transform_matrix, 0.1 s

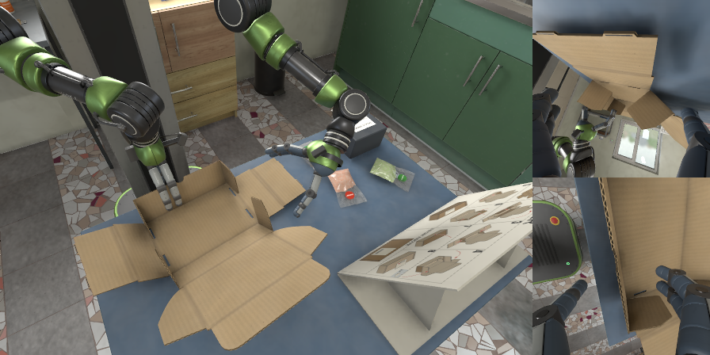R 361 -38 58, 31 0 -95, 95 0 31, 96, tips 0 -57 146, 12 55 147, -12 57 147. L 482 213 66, -26 -78 -57, 97 -19 -17, 126, tips 0 89 137, 12 -88 138, -12 -88 138. Base. Camera 852 -83 640, -53 36 -77, 53 85 3
right matrix: -0.003 0.950 0.312 0.361 1.000 0.003 0.001 -0.038 0.000 0.312 -0.950 0.058; gripper: 0.096; thumb: 0.000 -0.057 0.146; index: 0.012 0.055 0.147; middle: -0.012 0.057 0.147
left matrix: -0.025 0.966 -0.257 0.482 0.599 -0.191 -0.778 0.213 -0.800 -0.174 -0.574 0.066; gripper: 0.126; thumb: 0.000 0.089 0.137; index: 0.012 -0.088 0.138; middle: -0.012 -0.088 0.138
base: 0.000 0.000 0.000

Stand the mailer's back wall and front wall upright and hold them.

right matrix: -0.003 0.950 0.312 0.360 1.000 0.003 0.001 -0.038 0.000 0.312 -0.950 0.059; gripper: 0.100; thumb: 0.000 -0.059 0.146; index: 0.012 0.058 0.147; middle: -0.012 0.058 0.146
left matrix: -0.026 0.966 -0.257 0.482 0.599 -0.191 -0.778 0.213 -0.800 -0.174 -0.574 0.066
